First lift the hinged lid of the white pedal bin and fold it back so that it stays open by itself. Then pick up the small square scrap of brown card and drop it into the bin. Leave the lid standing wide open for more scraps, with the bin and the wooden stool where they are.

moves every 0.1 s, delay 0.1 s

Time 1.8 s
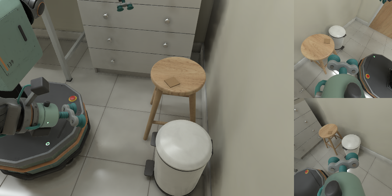C548 R458601330561562549564498423040e355571276 L474606492525564427404504471040e411523512

hold
R500501500 L500502500
R500506500e500506500 L500506500e500506500
R500512500e500513500 L500512500e499512500
R500518500e500519500 L500518500e499518500
R500522500e500521500 L500522500e501521500
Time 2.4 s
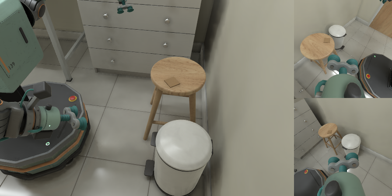C548 R458604330561562549564498423040e355574276 L474609492525564427404504471040e412526512

R500527500e500524499 L500527500e503524500
R500525500e500523500 L500525500e502523500
R500522500e500522500 L500522500e500522500
R500520500e500521500 L500520500e499521500
R500522500e500522500 L500521500e500521500
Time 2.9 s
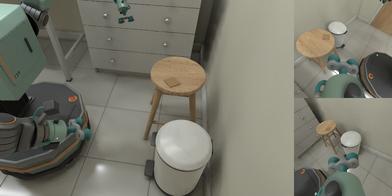C548 R458617330561562549564498423040e355585276 L474622492525564427404504471040e412537512

R500522500e500521500 L500522500e500521500
R500521500e500521500 L499521500e500521500
R500520500e500521500 L500521500e500521500
R500521500e500521500 L500521500e500521500
R500521500e500521500 L500521500e500521500
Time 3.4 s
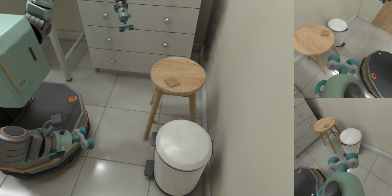C548 R458628330561562549564498423040e355597276 L474633492525564427404504471040e412548512

R500520500e500521500 L500520500e499521500
R499521500e500521500 L500520500e499521500
R500521500e500521500 L500520500e499521500
R500521500e500521500 L500521500e500521500
R500520500e500521500 L500521500e500521499
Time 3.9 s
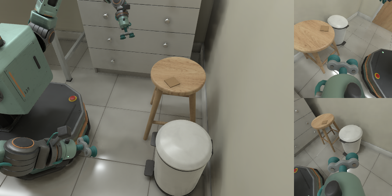C548 R458639330561562549564498423040e355608276 L474644492525564427404504471040e412559512

R500517500e500520500 L500518500e498520499
R500512500e500516501 L500512500e496516499
L500505500
hold
R500500500
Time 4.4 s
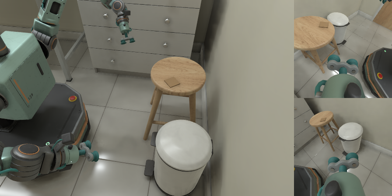C548 R458645330561562549564498423040e355616277 L475650492525564427404504471040e411568512

hold
hold
R507508511498501499500
R515517523497502498500
R521525532496502497500
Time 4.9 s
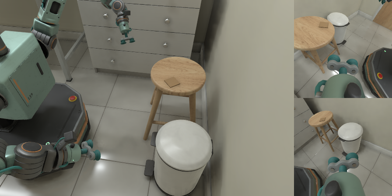C548 R460648333562562548563497423040e356615277 L474650492525564427404504471040e412568512

R524528536495503496500
R526531538494503496500
R526532539494504496500
R525533539494504496500
R525534538495503495500
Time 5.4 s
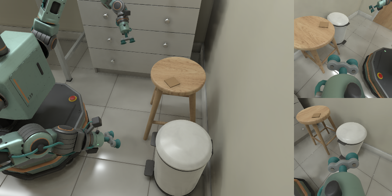C548 R472663352568563538558485420040e377605285 L475650492525564427404504471040e411568512

R525536537495503495500
R525538535494503496500
R524538534494503496500
R523540533494503495500e550518536
R522542531495504495500e547524536
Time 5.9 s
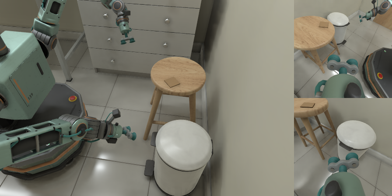C548 R485682370574561528553473420040e405605302 L475650492525564427404504471040e411568512

R520545528495504496500
R518547523494503496500
R515547518494503496500
R510541511495503496500
R506532505497502497500
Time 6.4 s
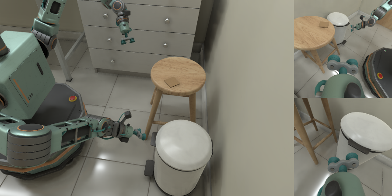C548 R495705382579558518546462420040e425619320 L475651492525564427404504471040e412568512

R503518502498501498500
R501507500
R500501500
hold
R501500500
R510500497
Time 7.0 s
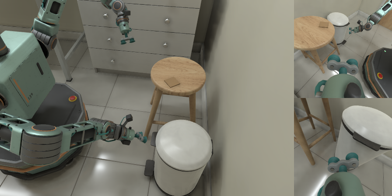C548 R496712383581557515544459420040e429625324 L475650492525564427404504471040e412568512

R519500495
R520495495500500499500
R516488496
R510480497
R505474498
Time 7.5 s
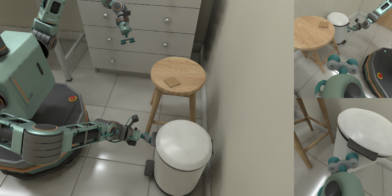C548 R503709381581556515544458420040e430625325 L475651492525564427404504471040e412568512

R503465500
R506458499
R510453499500500499500
R515449498
R520448497
